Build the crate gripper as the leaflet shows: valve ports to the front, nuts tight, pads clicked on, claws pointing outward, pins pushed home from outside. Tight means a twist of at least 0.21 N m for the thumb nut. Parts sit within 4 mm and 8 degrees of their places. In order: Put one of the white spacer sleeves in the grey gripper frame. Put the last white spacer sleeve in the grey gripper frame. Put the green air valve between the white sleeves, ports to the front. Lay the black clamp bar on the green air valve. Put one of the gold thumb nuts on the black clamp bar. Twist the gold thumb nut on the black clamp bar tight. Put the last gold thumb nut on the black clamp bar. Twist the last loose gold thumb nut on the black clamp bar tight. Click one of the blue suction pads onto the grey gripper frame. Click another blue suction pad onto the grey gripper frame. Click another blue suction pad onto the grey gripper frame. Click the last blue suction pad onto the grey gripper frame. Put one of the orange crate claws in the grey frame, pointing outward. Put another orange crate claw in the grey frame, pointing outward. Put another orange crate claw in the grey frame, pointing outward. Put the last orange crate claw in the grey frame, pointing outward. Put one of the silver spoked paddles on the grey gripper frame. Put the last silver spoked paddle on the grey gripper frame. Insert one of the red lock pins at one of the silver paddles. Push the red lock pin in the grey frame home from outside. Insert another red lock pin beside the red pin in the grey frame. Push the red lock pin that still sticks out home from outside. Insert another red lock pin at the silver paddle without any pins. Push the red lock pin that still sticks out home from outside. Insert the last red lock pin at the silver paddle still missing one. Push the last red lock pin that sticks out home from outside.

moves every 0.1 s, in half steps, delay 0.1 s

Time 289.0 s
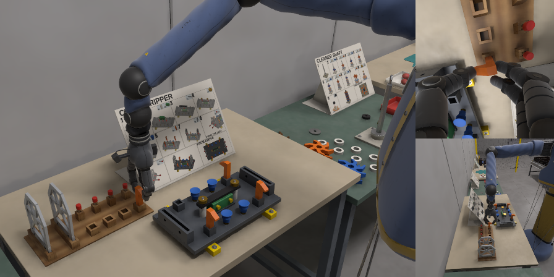C530 R452708527500600501456499590026t500474676i515527679m485519676e528563577

Rt500514495m500497500
R502494498t500513496i500480494m500500501
R502490498t500511497i500481494m500503501
R502484498t500509498i500482495m500504502
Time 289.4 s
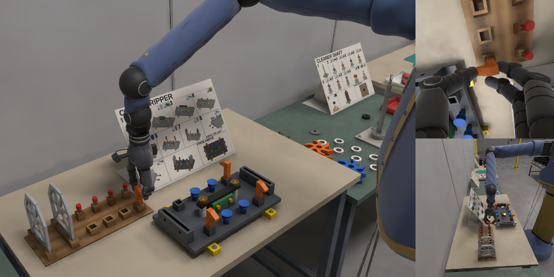C530 R452708527500600501456499590021t500477675i515529679m485511673e528563577

R502478498t500507498i500484496m500505502
R502470498t500506498i500485496
R502466498t500506498i500486496m500504501
R502468498t500505499i500487497
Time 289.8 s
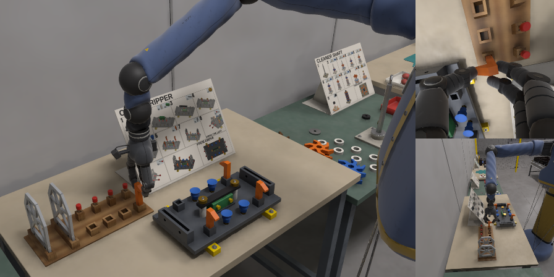C530 R452704527500600501456499590024t500475676i515528679m485516675e528561578

R502476498i500486496m500503501
Rt500506498
hold
Rt500506498i500488496
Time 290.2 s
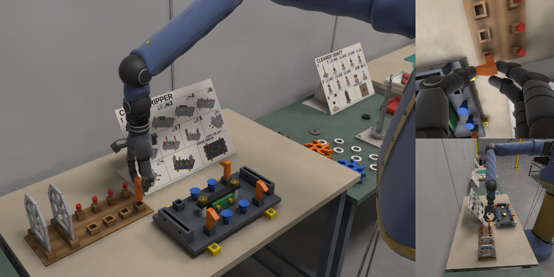C530 R452700527500600501456499590026t500474677i515527679m485519676e529558579

R501496496i500487496
Rt500507498
Rt500508497i500487496m500500499
Rt500509497i500485496m500498499
R501496496
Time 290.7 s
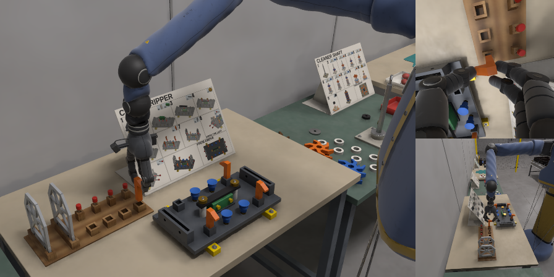C530 R452700526500600501456499590027t500474676i515527679m485519676e529558579

Rt500511497i500484495m500497500
hold
hold
R505470497500508500500t500509497i500486496m500501500
